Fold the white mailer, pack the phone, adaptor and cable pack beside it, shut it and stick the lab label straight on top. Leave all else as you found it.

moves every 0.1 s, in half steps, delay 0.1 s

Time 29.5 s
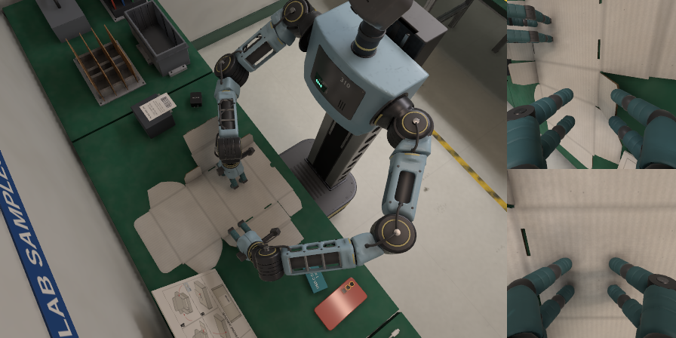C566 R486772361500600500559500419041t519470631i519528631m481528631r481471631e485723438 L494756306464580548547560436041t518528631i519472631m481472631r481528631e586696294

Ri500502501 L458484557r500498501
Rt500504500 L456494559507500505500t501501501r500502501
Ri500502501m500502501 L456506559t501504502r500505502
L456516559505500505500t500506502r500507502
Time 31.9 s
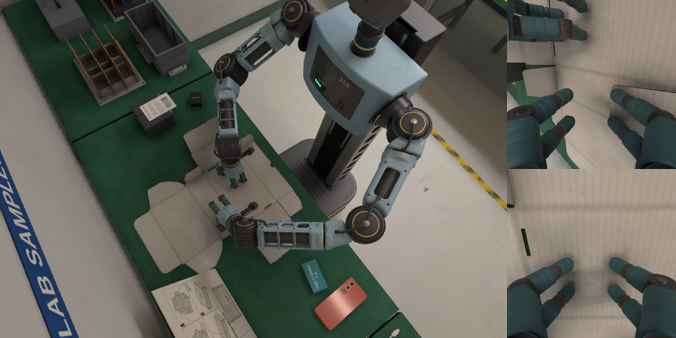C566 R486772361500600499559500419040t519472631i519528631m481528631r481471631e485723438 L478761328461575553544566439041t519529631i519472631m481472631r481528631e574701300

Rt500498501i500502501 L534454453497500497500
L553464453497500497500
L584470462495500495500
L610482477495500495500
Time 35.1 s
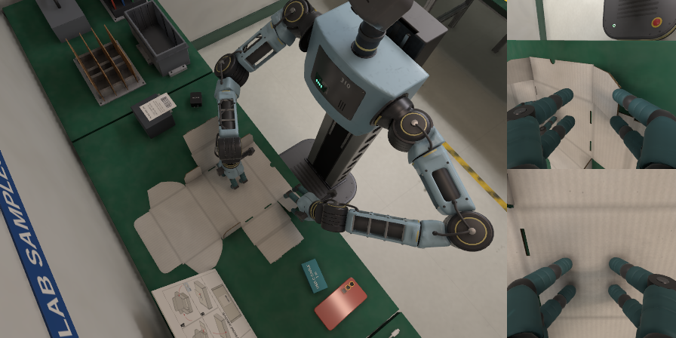C566 R486772361500600500559500420041t519471631i519528631m481529631r481473631e485723438 L539759336464580548547560436043t518531632i519472631m481472631r481531631e628690295

L462470550505500503500t500493499r500493499
Rt500499500 L458480557507500505500e460504487
Rr500500501 L454490560e449504485
Rt500499501 L456500559505500505500t500503501r500503501
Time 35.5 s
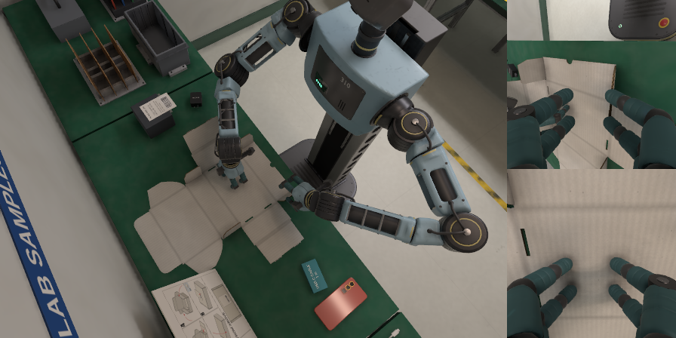C566 R486772361500600500559500420042t519471631i519529631m481529631r481474631e485723438 L534753343464579549547561436034t518522630i519472631m481472631r481521629e623690294

Ri500504501r500498500 L456510559505500505500t500505502r500506502
Rm500499500 L458522557505500505500t500507502r500508502
Rm500498500r500497500 L459534554505500505500t500508502r500509502
Ri500503501 L466544547505500503500t500509502r500510502
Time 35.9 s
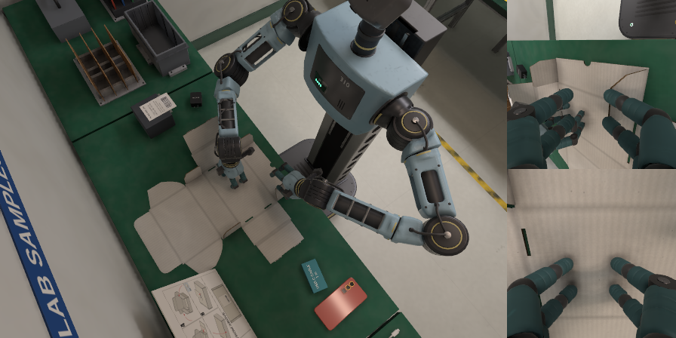C566 R486772361500600500559500420042t519472631i519530631m481530631r481474631e485723438 L527753353462577551546563438034t519521630i519472631m481472631r481521630e613692292

Rr500498500 L472552537505500503500t500510501r500510501
Rm500497500 L480548527r500503500
Ri500503501 L486544520503500503500
L492532512t500499500r500498500
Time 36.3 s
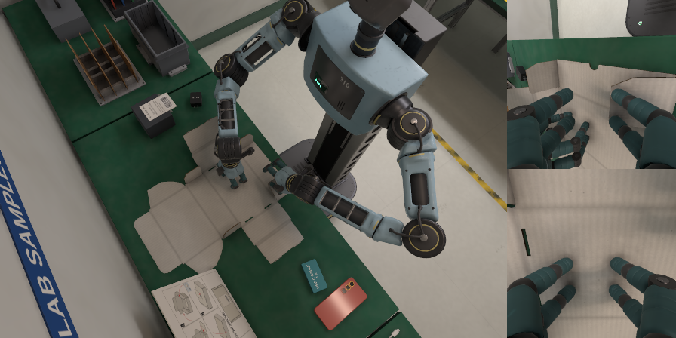C566 R486772361500600500559500420042t519471631i519529631m481529631r481472631e485723437 L522761359461575553545566439043t519531631i519472631m481472631r481530631e605697292

Ri500502501r500499500 L495520507t500498500
Rm500497500 Lt500498500
Lt500498500
Rm500497500
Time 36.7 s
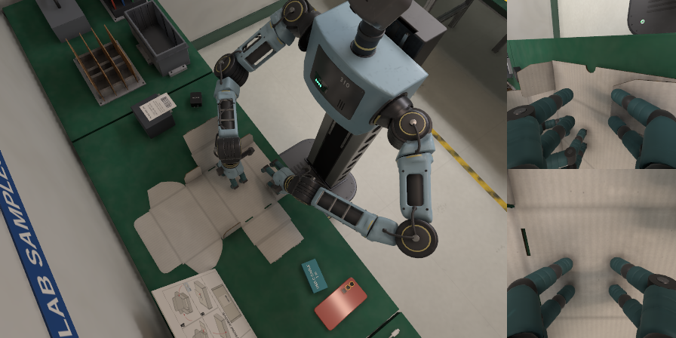C566 R486772361500600500559500420042t519471631i519529631m481529631r481471631e485723437 L521765361461574554544567440042t519530631i519472631m481472631r481529631e603699292

Rr500501500 L500500500
L500496500t500499500
Rt501500500 L503482495
Rm500496500 L508464488498500498500
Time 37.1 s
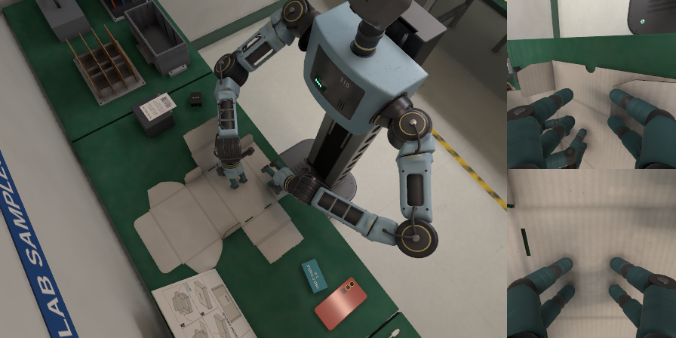C566 R486772361500600500559500420042t519471631i519529631m481529631r481471631e485723437 L521765361460574554544567440040t519528631i519472631m481472631r481528631e603699292

L515450478497500497500t500501500
Ri500502500 L523444468497500497500
L531450458497500497500
L538458452
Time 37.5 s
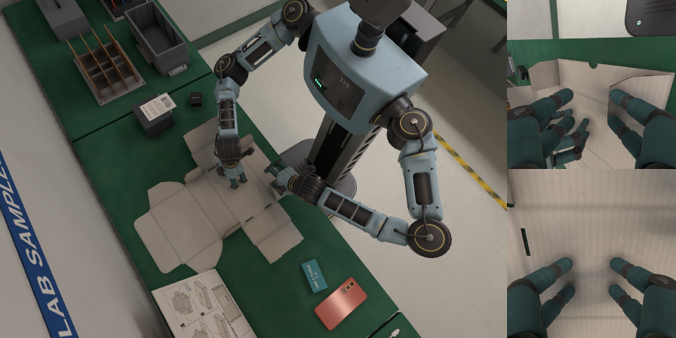C566 R486772361500600500560500420042t519471631i519529631m481529631r481472631e485723437 L524757356461576552545565439041t519528631i519472631m481472631r481528631e608695292

Rt500501500 L552462457509500504500
Ri500501501m500496500 L561462470523500511500
L561472496534498515500
L554484521538498516500
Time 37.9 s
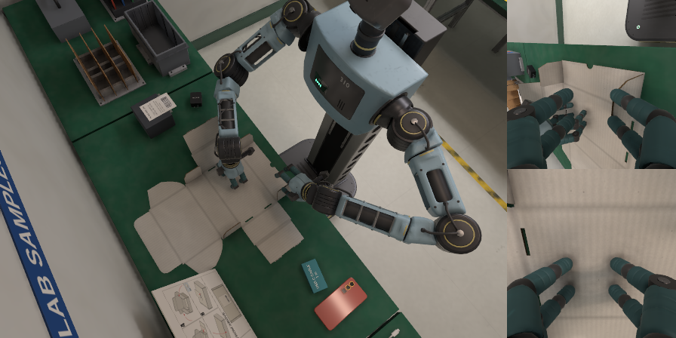C566 R486772361500600500560500420042t519471631i519529631m481529631r481472631e485723438 L533750350459571557543570443041t519529631i519472631m481472631r481528631e622691293

L546494539542498513500
L541502546541496511500
Ri500501501m500495500 L537510547543496509500
L535524543543496507500
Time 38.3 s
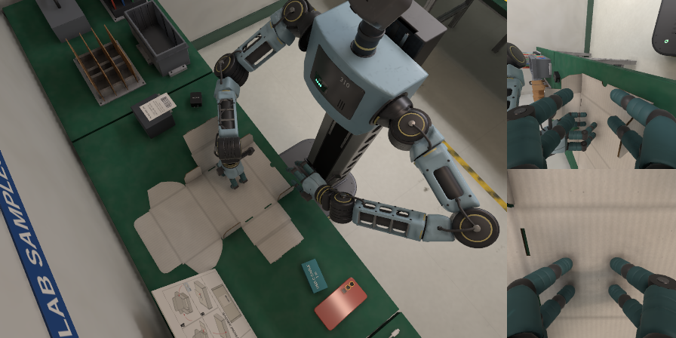C566 R486772361500600500560500420042t519471631i519529631m481529631r481472631e485723438 L541748356453553571538585462041t519529631i519472631m481472631r481528631e633689297

L519554529537496500500
L503578512529498493500
Rt499502501i500500501 L482556492519498492500
Rr500501501 L466516479
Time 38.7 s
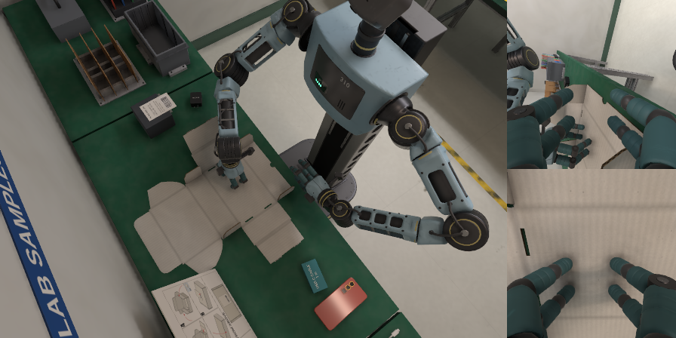C566 R486772361500600500560500420042t519471631i519529631m481529631r481471631e485723438 L543757360452537579538590481041t519529631i519472631m481472631r481528631e631693297

L459476472
L456458471
L454452469
Rt500502500 L449454464e479488490
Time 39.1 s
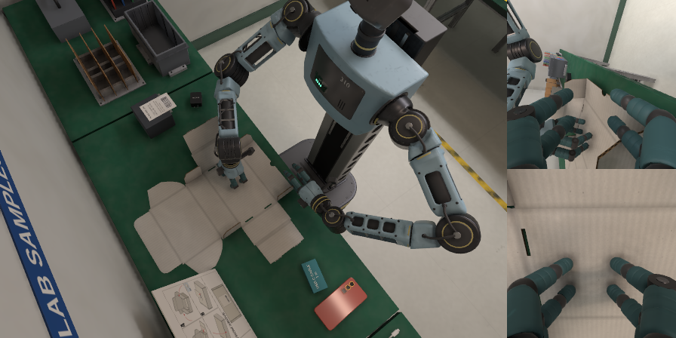C566 R486772361500600500559500419041t518471632i519529631m481526631r481472631e485723437 L538754356452536580540590484041t519529631i519472631m481472631r481528631e627695296

Rm500499500 L442462460498500500500
Ri500499500r500499500 L439472457
L436482455
Rm500500499 L436490455r500503500
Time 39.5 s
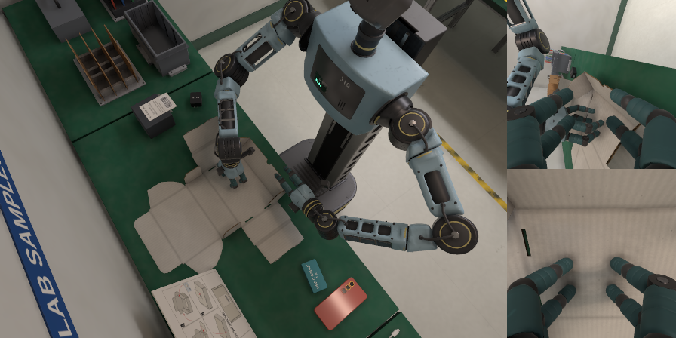C566 R486772361500600500559500419041t518472632i519529631m481526631r481473631e485723437 L529748350452536580541590483041t519529631i519472631m481472631r481526631e623694294

Ri500499500m500501500 L436500455
R499512504t500502500 L439508457r500504500
R499476504t500501499m500502500r500498500 L449516466r500505500
R501436504i500498500 L464520477r500506501
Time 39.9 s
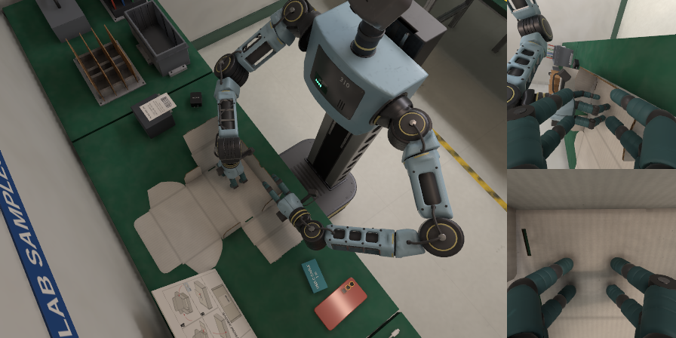C566 R486772361500600501559501419041t518472631i519530631m481526631r481473631e485723437 L519747343453536580541590483041t519529631i519472631m481472631r481525630e616696293

R509394510m500502500e471456500 L481516490r500507501
R525376519t500499500r500500499e459434501
R548392538506500490500i500501500r500501500e456424506 Lr500509501
R567420552512500483500i500501500e460428513
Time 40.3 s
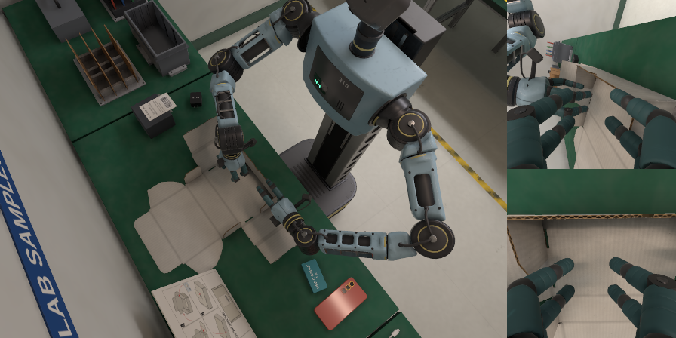C566 R488757363500600500559500419039t518473631i519528631m481528631r481471631e481718438 L516749340452537580540590483041t519529631i519472631m481472631r481524630e612697292

R575464559514500482500e468444522 Lr500510501
R570504556e477460526 Lr500511501
R546548539e491490523 Lr500512501
R521580520e502514516 Lr500513501
